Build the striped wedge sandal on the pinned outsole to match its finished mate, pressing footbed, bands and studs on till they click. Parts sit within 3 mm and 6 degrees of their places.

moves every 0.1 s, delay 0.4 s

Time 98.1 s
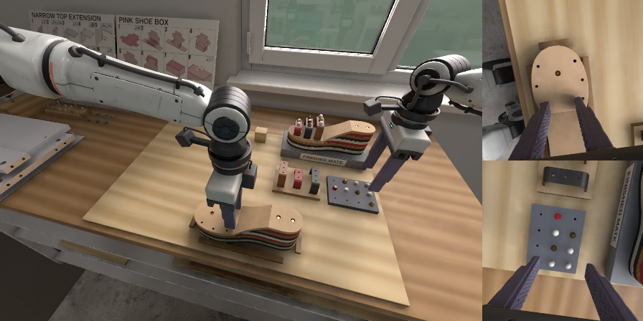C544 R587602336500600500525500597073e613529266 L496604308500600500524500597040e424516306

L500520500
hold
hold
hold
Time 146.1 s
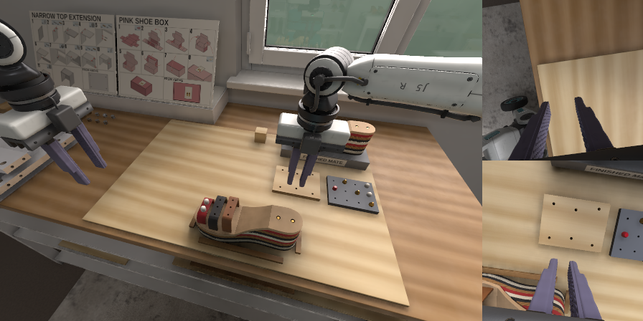C544 R535597328499600500597500476018e593521279 L418584323500600500524500597040e371526265

R546510515
R537509512
R526507509
R513504505
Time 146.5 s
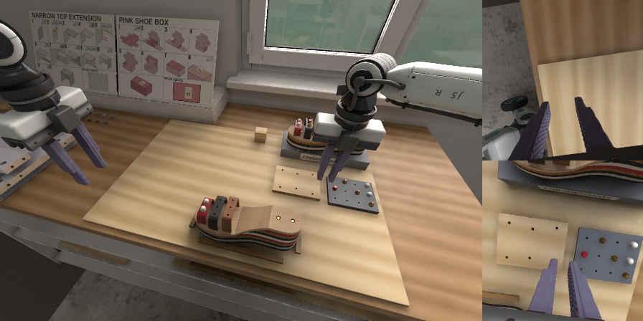C544 R559602336500600500597500476018e602525275 L418584323500600500524500597040e371526265

hold
hold
R499500500500500500500
hold
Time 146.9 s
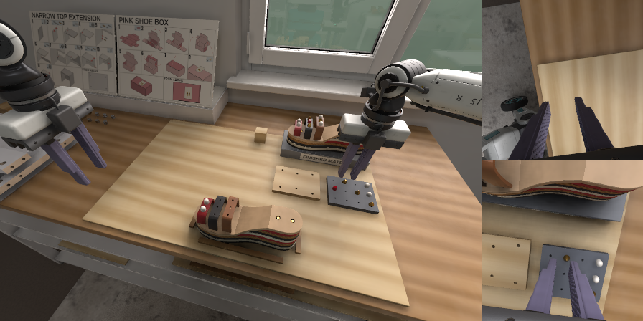C544 R575605341500600500597500476021e605528273 L418584323500600500524500597040e371526265

R500501500
R500508500
R500515500
R499518500
R499515500
R500508500
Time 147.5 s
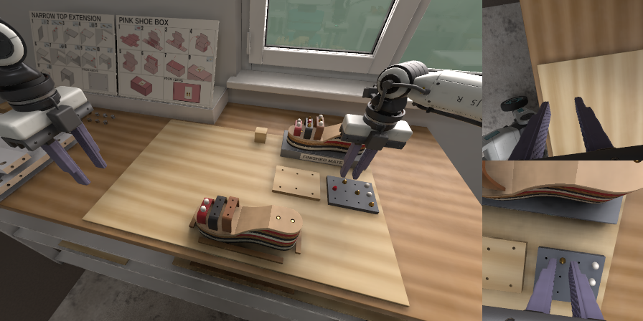C544 R576606342500600500597500476021e605529273 L418584323500600500524500597040e371526265

hold
hold
R500501500500500500479
hold
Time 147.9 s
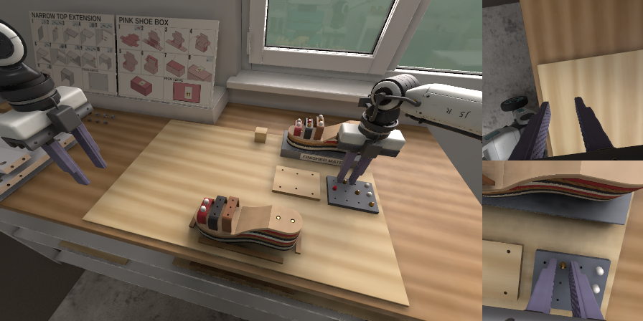C544 R576613342500600500597500476021e605532274 L418584323500600500524500597040e371526265

R500500500
hold
hold
hold
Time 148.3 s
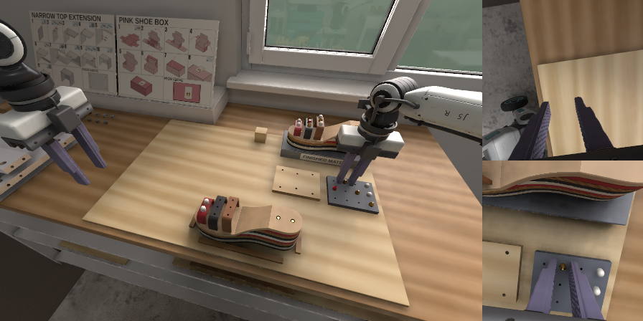C544 R576613342500600500597500476021e605532274 L418584323500600500524500597040e371526265

R500499500
R500493500
R497486499
R485484496
R471486491
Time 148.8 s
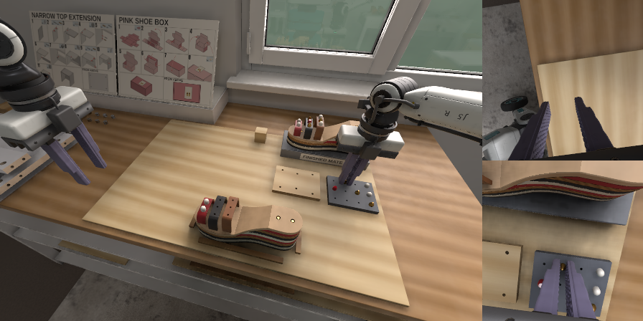C544 R576613342500600500597500476010e605532274 L418584323500600500524500597040e371526265

R460487487e491488505
R454486486e487486507
R452487486
R451487486
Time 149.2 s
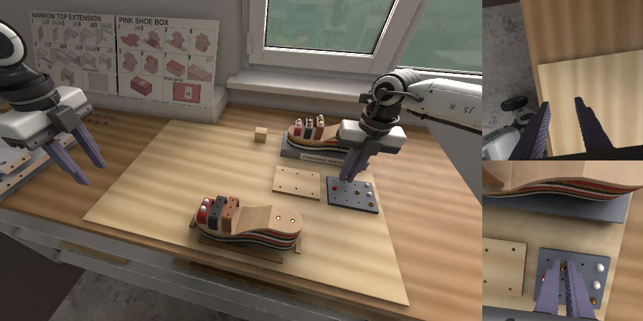C544 R575609341500600500597500476009e605530273 L418584323500600500524500597040e371526265

R451487485
R451486485
R451487485
R452487486
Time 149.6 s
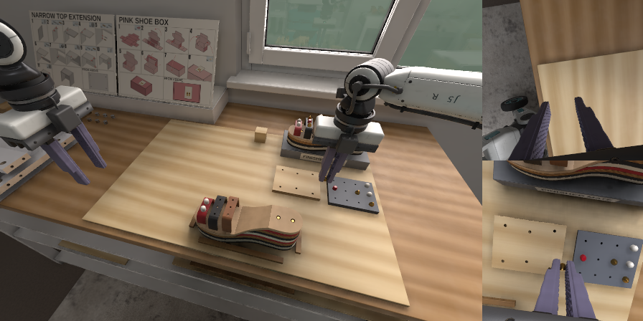C544 R555603335501600500597499476009e600524276 L418584323500600500524500597040e371526265

R452488486
R451488485
R451490485
R451491485
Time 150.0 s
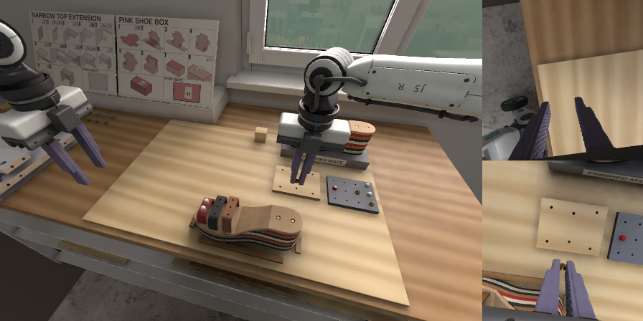C544 R533597329500600500597500476009e590521281 L418584323500600500524500597040e371526265

R450494486
R452498486
R461506488
R472512492
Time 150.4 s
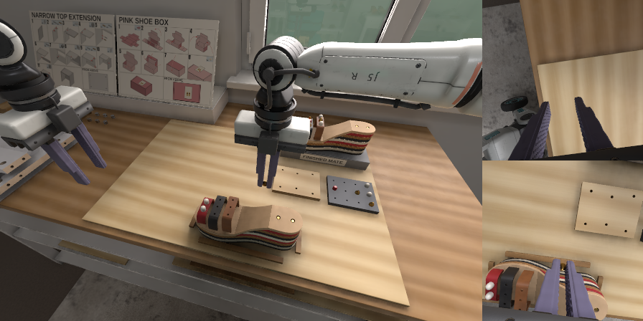C544 R512592322501600500597499476010e576518284 L418584323500600500524500597040e371526265

R485512496
R495507499
hold
hold
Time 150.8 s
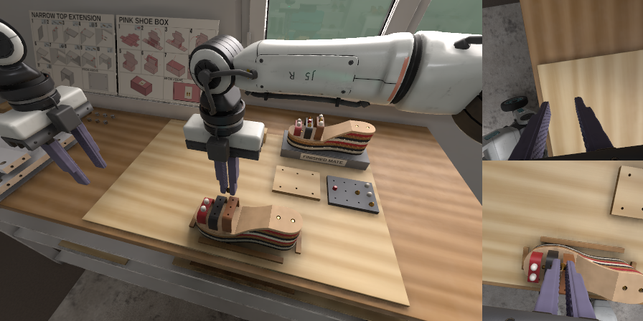C544 R492591316501600500597499476010e561517286 L418584323500600500524500597040e371526265

hold
hold
hold
hold
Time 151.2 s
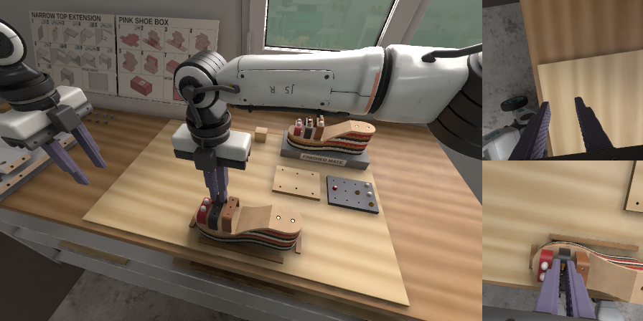C544 R488594315500600500597500476010e557519287 L418584323500600500524500597040e371526265

hold
R501502500
R501503500
R500504500
R500505499
hold
R500501500
hold
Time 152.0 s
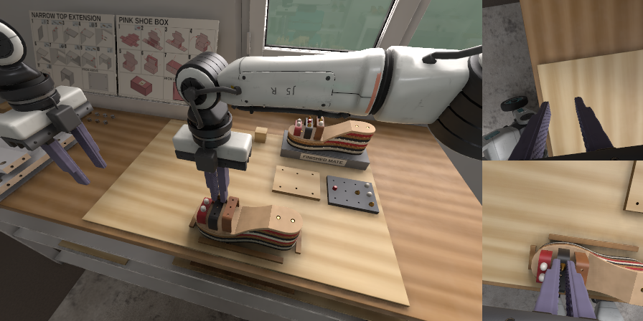C544 R489595315500600500597500476010e558520287 L418584323500600500524500597040e371526265

hold
R500508500
R500514500
R500515500
hold
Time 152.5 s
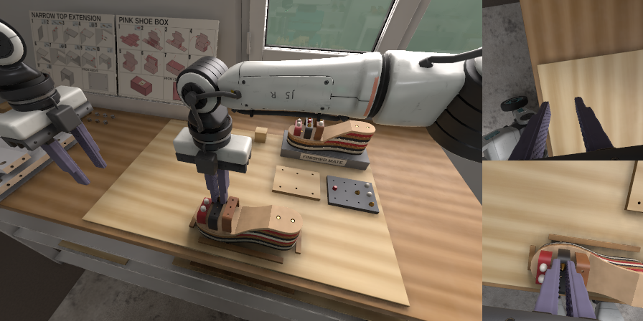C544 R489596315500600500597500476010e558520287 L418584323500600500524500597040e371526265

hold
hold
R500507500
R500502499500500500510
